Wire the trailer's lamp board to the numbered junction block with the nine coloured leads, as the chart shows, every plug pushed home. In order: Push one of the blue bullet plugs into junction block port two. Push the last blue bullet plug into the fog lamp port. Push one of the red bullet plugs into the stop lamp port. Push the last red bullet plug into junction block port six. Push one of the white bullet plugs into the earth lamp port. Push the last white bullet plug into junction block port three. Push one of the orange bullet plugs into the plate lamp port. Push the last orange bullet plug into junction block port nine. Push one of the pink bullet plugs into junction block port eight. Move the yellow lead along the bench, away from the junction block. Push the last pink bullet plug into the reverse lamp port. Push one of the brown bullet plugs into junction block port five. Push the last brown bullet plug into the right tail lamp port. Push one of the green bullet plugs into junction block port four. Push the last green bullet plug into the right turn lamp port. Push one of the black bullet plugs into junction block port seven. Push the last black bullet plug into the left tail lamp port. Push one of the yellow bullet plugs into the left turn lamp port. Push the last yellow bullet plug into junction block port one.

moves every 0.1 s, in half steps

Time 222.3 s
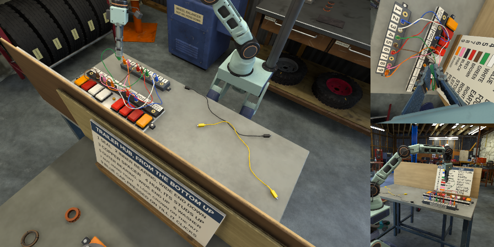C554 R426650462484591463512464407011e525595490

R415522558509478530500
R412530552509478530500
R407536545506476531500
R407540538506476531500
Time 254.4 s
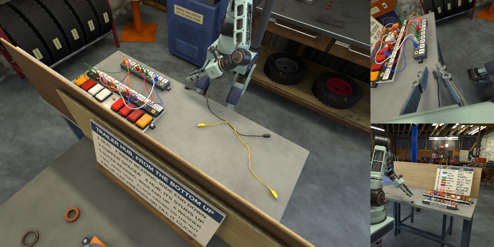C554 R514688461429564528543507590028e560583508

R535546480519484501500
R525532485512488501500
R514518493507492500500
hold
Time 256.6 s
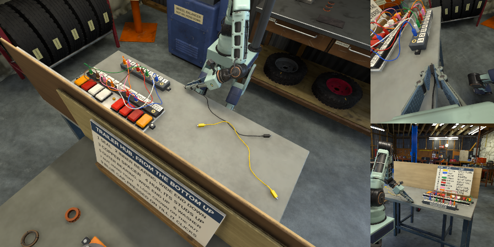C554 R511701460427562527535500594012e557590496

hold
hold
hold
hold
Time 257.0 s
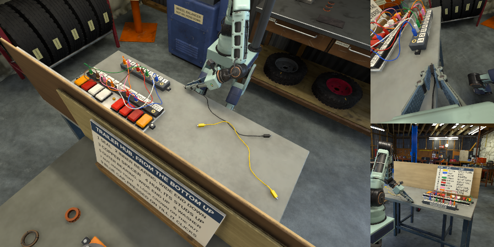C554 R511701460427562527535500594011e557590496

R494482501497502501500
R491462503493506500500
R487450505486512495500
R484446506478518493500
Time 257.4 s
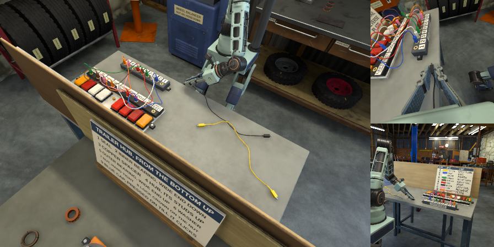C554 R509693461430566527541507591011e558586503

R483440508474522492500
R481438507474524492500
R475438505474524492500
R468444505473522494500
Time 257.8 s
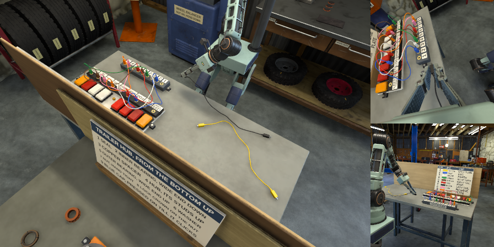C554 R504679462439575524557521579011e560580517

R458448505471524493500
R452456504472524491500
R444466501472524491500
R442474500473522494500
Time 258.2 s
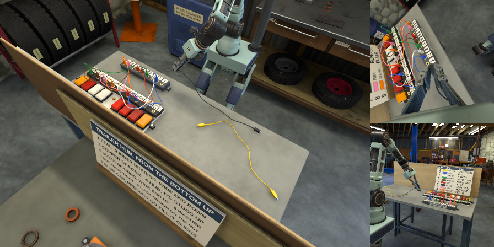C554 R493671463448584517572532561011e560578525

R438482499473522494500
R435488500473522494500
R433492498473522494500
R435494500471522493500
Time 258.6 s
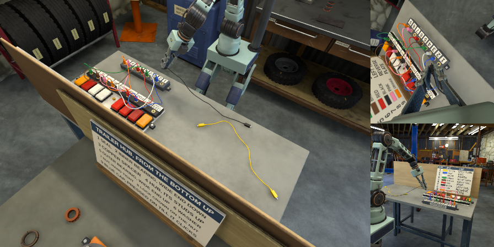C554 R478668462455589508583538540011e557578526

R437496503472522491500
R436498510474524492500
R438498513473524494500
R438496521471524493500
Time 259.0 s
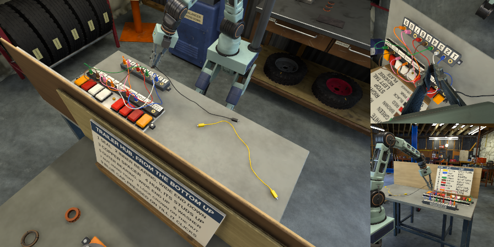C554 R464667465462592496591539516011e552579526

R440496527471522493500
R443496534471522493500
R449498543471524493500
R458498549474524492500
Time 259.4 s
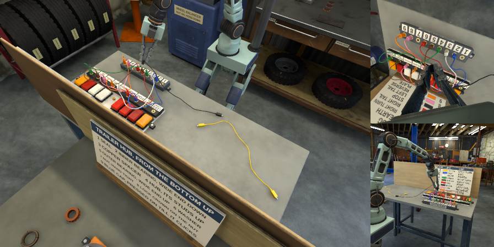C554 R452667473465592482594533491011e548579530

R463498552474522492500
R466498557471522493500
R468502558471524493500
R468508558474524492500
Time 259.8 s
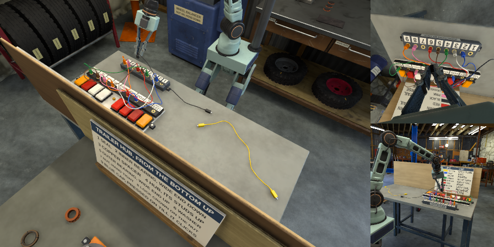C554 R445667485467589469592523468011e547579535

R467518552474524492500
R470528548472522491500
R475542534472522491500
R477554520474522492500
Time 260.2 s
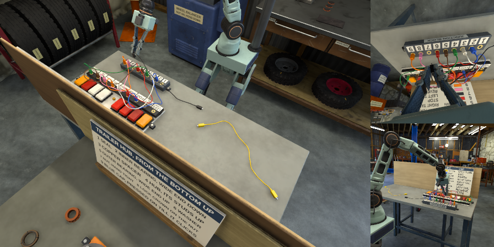C554 R438674494466583456586508449011e542580538

R484558506477520494500
R487554501482516495500
R491548496
R492538494498502499500
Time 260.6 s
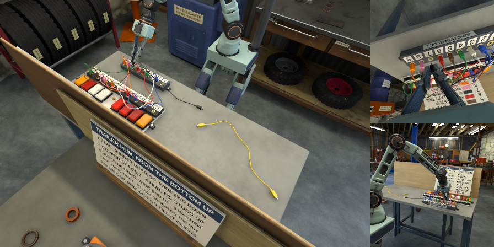C554 R435686494465580451581500441011e534583539

R495522497
hold
hold
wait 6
R501502498
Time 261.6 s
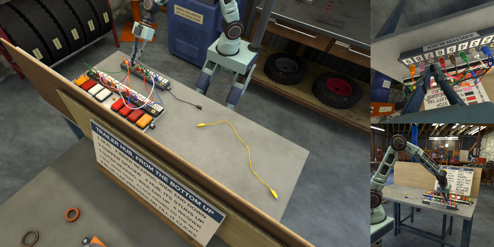C554 R435687494465580451581500441011e532584539

R499506497
R499510497
R501512498
R500512500
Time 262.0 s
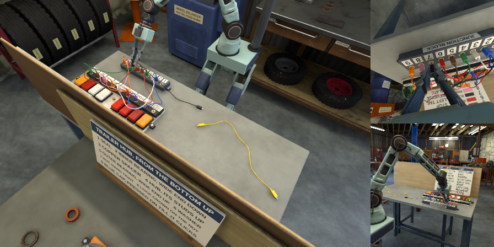C554 R435689494465580451581500441011e531584539

R500512500
R502512501
R502516501501500498500
R503520502
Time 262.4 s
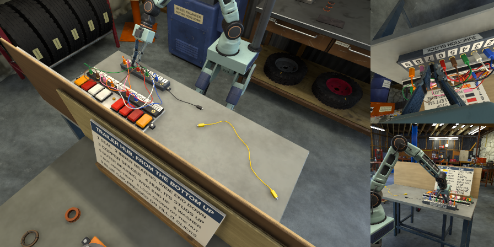C554 R435690494464579451581500441011e531584539

R504522501503500495500
R504526501
R506528502504498493500
R506532502
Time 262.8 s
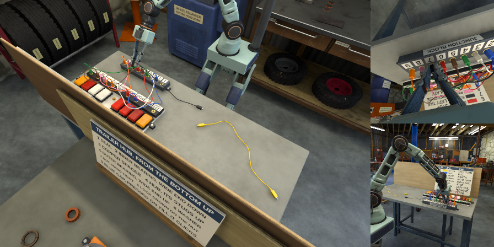C554 R435691494464579451581500441011e530585539

R508534503506500492500
R509536501
R511540502507500490500
R511546502
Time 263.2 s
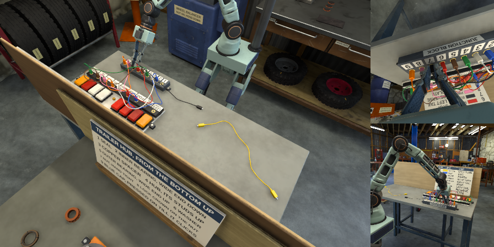C554 R435692494464579451581500441011e529585539

R511550502509498490500
R497504498500500500500
hold
hold
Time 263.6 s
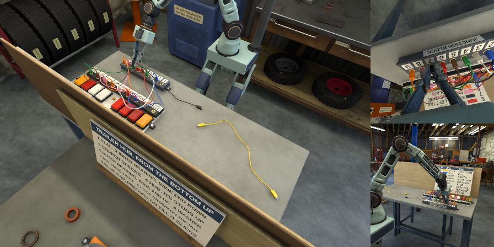C554 R435692494464579451581499441011e530585540

hold
hold
hold
R497500498
R497498498
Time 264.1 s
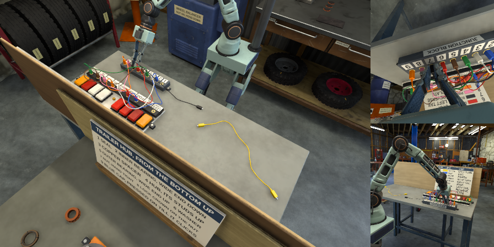C554 R435692494465580451581499441011e530585539

hold
hold
R497498498500500500510
hold
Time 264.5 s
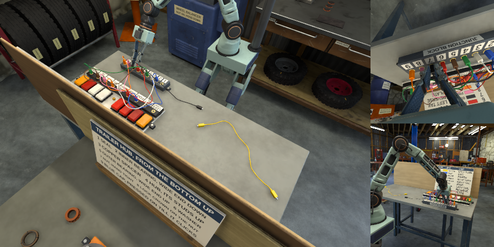C554 R435692494465580451581499441017e530585539

hold
hold
hold
hold
R504478508500500500506
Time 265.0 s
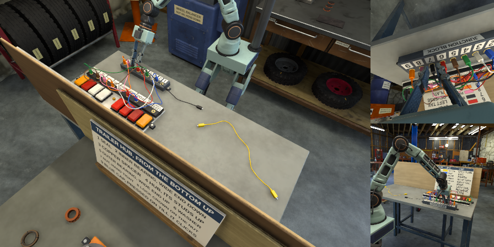C554 R435691494465580451581499441022e530585539

R510456514
R514438519501504496500
R515428517502510487500
R516424516503516478500
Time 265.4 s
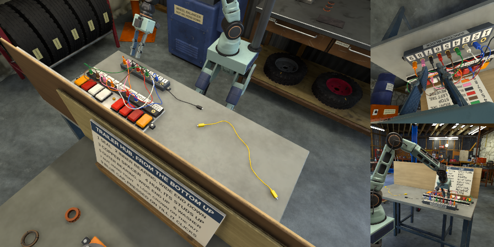C554 R438677498467582453577495437028e538581539

R520424513505518472500
R527424506506520470500
R535430495506520470500
R542438478506520470500
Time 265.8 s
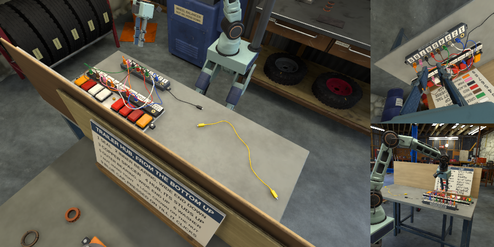C554 R445660498480590461564482425028e543580538

R548448465506522470500
R553462454506520470500
R554470445506520470500
R554480442506520470500
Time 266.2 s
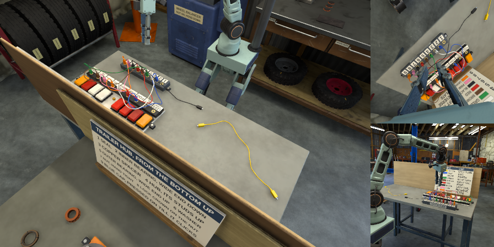C554 R456652488495594467546473416028e544580535

R554486442506520470500
R555492440504520469500
R556500439504520469500
R556506439506522470500
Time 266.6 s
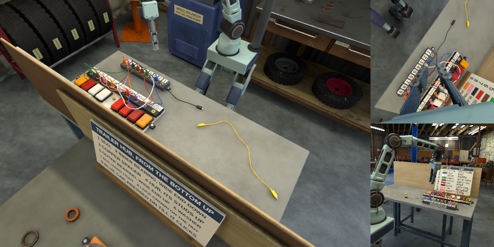C554 R468651475512595471526469409028e541581530

R554514442505520472500
R554520442504520469500
R551526445504520469500
R549532446505520472500
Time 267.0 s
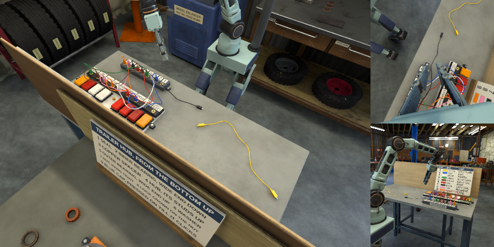C554 R480656462529591472504469405028e537584524

R547536448505520472500
R549542449505522472500
R548544450505520472500
R547544452505520472500
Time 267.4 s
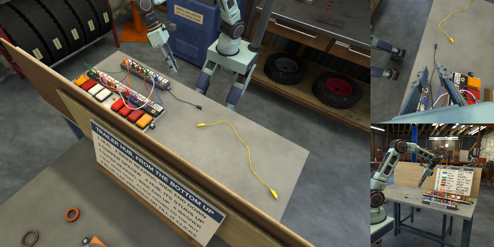C554 R491665451543585470482475405028e533587519

R544548453504522469500
R545550455504520469500
R542552459505520472500
R543558461505520472500
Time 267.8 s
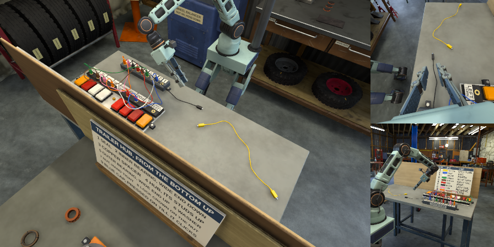C554 R501677441557574465463485408028e528592513

R541562465505520472500
R535560470505520475500
R530556477503518478500
R524548482502514482500
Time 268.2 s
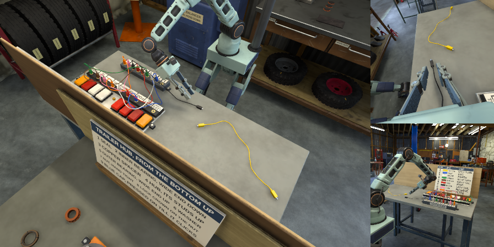C554 R508690435565564459449497414028e523598508

R516536487502508489500
R509520494501504496500
hold
hold
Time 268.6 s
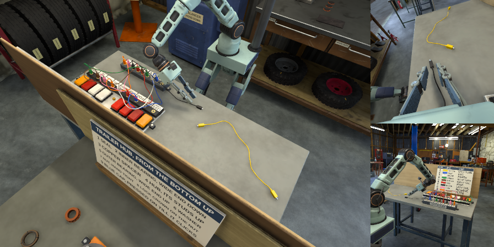C554 R510693433566561457446499416028e521600507

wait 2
R500500500
R505506496
R516514491501498498500
R523520487501496498500
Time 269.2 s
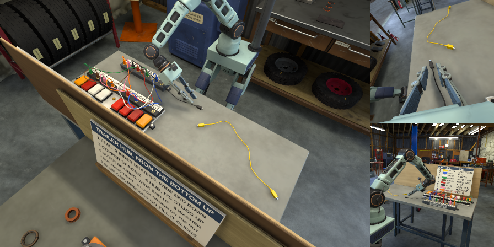C554 R511695432567561458447500415028e521600506

R526524486500496500500
R525522488500496500500
R521520490500496500500
R516516491500496500500
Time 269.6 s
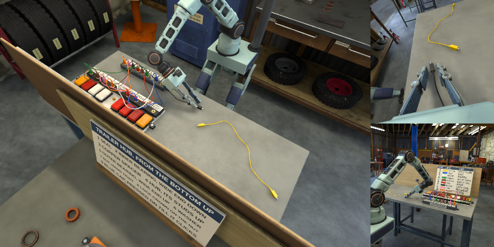C554 R517699430568561460449500414028e521602503

R513510495
R508506496
hold
R500502500
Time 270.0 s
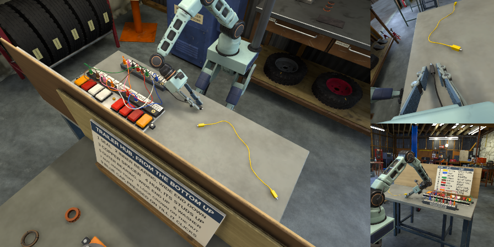C554 R519701429569561461450500413028e521603502

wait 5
R499500502
hold
hold
hold
R500500500500500500472
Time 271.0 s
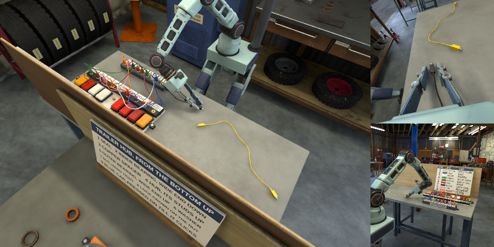C554 R518701429569561461450500413028e521603502

hold
hold
hold
hold
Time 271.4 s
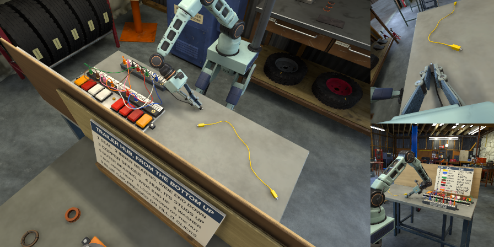C554 R518701429569561461450500413012e521603502

hold
hold
hold
R496482499499498504500
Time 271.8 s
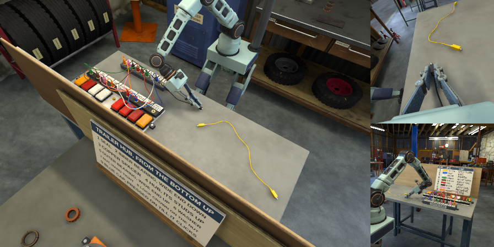C554 R518701429569561461450500413011e521603502

R493462500497494508500
R491450499497488515500
R489448498495484521500
R489444498495482525500
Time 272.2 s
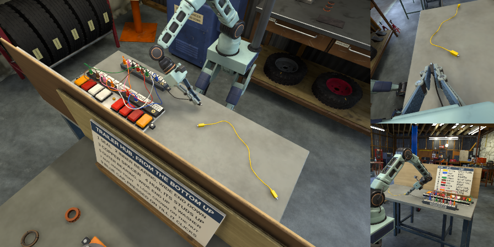C554 R516691429564568464458493410011e526597504

R486440500494480527500
R478440500494480527500
R474444499495480528500
R467448499494480530500
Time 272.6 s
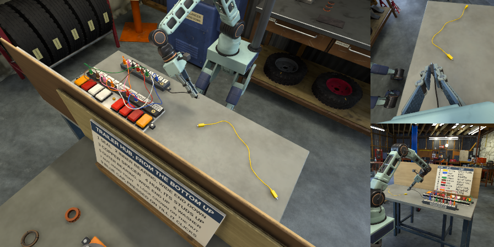C554 R512678429553579470475481405011e533592507

R463454501493480529500
R454460503493480529500
R450466502494480527500
R448472501494480527500
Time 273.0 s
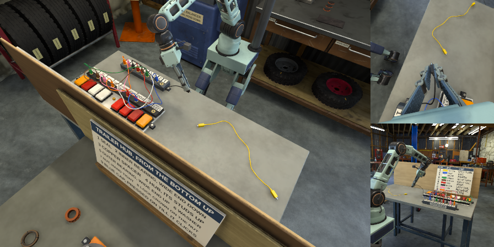C554 R502669429539588473494473404011e535590509

R446476502494480530500
R445480504494480530500
R446482505493480529500
R443484505493480529500
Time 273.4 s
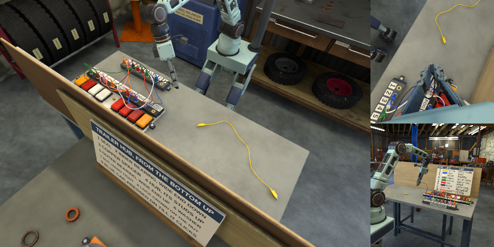C554 R490665430523594473516469406011e536589510

R443486505494480530500
R442488504494480530500
R442490504494480530500
R442494504493480529500
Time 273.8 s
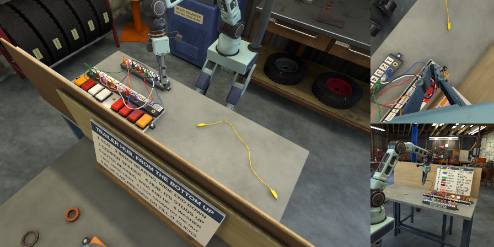C554 R477662431506596471537471412011e537588511

R445496504494482527500
R442500504494480530500
R445504504494480530500
R445514504493480529500
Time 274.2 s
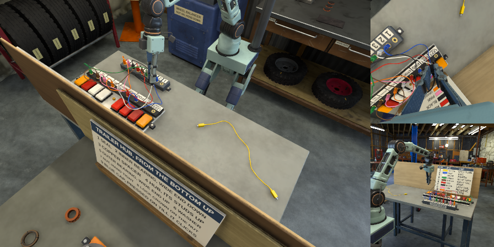C554 R465662432490594467556477420011e537587513

R448524501493480529500
R458538501493480529500
R471548497494482530500
R483556496494482530500
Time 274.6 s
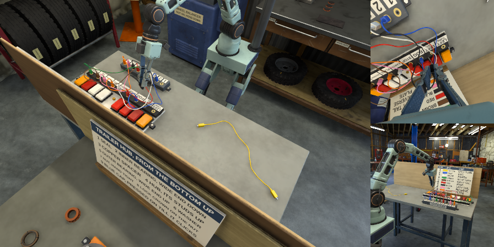C554 R455670432476588459571488431011e537587516

R493560496494480527500
R498558496494484523500
R501556496495488518500
R501550496
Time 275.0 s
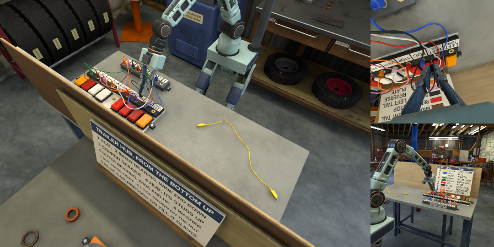C554 R454683431466581452581499441011e535586518

R499536497
R499520497500500500500
hold
hold
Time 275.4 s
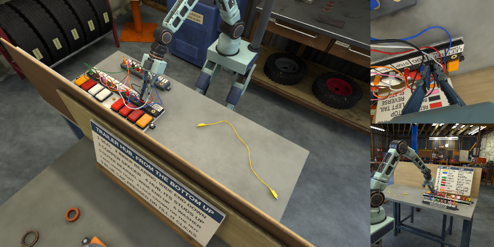C554 R454688430465580451581500441011e533588517

hold
hold
R505500496500504500500
R508500491500508500500
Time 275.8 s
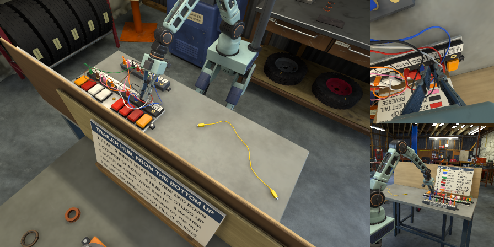C554 R455688430464580452580499440011e534588516

R511502488502512501500
R509502490500512500500
R509502490500512500500
R508500491500512500500
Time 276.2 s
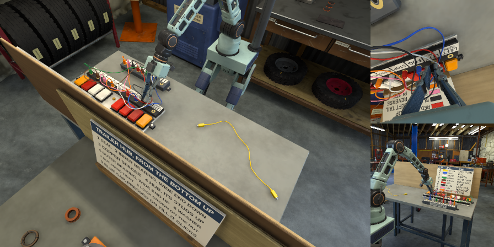C554 R457688427460580456574499433011e539587511

R509500490502510501500
R509500490500510500500
hold
hold
